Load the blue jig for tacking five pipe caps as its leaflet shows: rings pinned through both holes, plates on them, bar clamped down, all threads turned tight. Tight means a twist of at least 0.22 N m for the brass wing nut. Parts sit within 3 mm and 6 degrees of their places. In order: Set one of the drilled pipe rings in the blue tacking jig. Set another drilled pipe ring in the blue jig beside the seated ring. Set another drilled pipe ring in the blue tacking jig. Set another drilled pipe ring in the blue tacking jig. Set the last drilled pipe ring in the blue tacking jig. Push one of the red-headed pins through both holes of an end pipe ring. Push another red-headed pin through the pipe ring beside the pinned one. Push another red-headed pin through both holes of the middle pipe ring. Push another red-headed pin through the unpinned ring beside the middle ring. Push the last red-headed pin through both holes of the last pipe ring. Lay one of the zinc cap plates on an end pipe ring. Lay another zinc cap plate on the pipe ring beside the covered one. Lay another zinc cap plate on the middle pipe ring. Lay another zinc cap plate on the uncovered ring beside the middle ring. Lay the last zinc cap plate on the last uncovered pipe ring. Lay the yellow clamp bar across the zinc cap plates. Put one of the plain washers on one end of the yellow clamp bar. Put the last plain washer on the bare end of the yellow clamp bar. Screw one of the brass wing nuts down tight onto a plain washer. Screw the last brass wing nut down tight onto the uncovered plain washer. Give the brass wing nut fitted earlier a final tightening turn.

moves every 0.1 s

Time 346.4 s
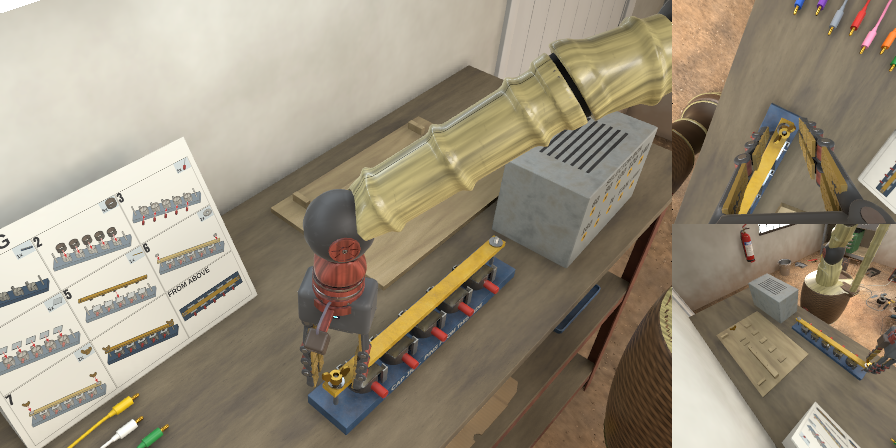C542 R502696391499600501401499515048e595574402

R502497500501444500500
R501497500501444499500
R501498501501443499500
R501498501501443500500
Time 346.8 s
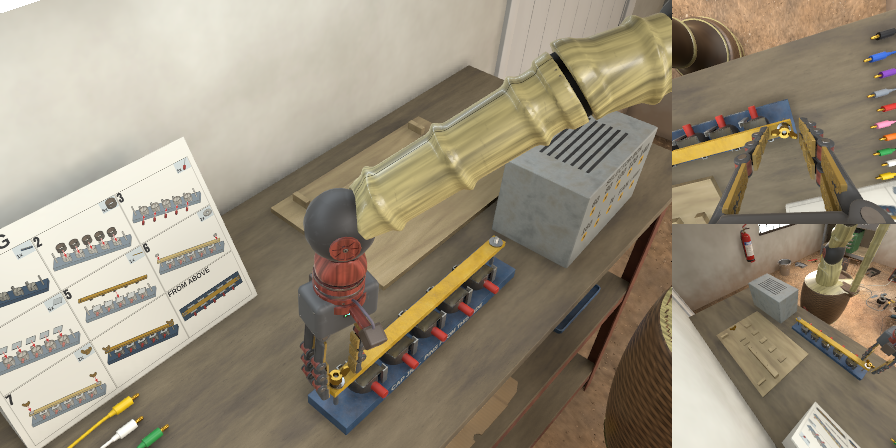C542 R502696392499600501422500437048e595574402

R501498500501444500500
R501498500501444500500
R501498500501444499500
R501498500501444499500
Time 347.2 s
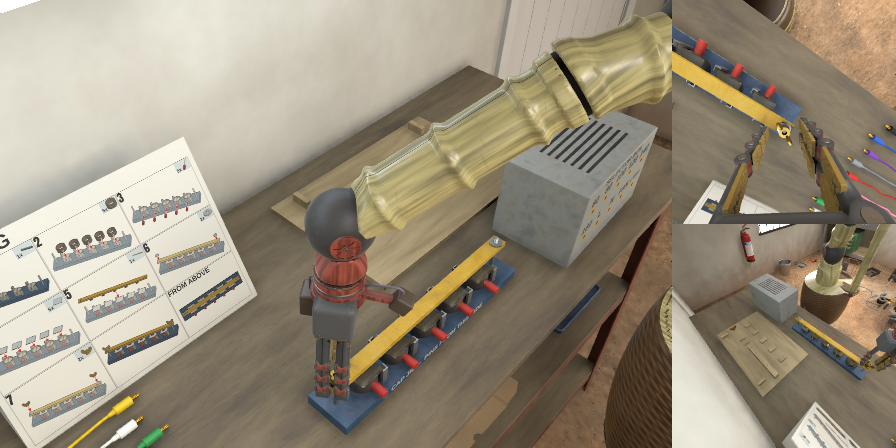C542 R502696392499600501495501400048e595574402

R501498499501444500500
R502498499501443500500
R502498500501443500500
R501498500501444500500
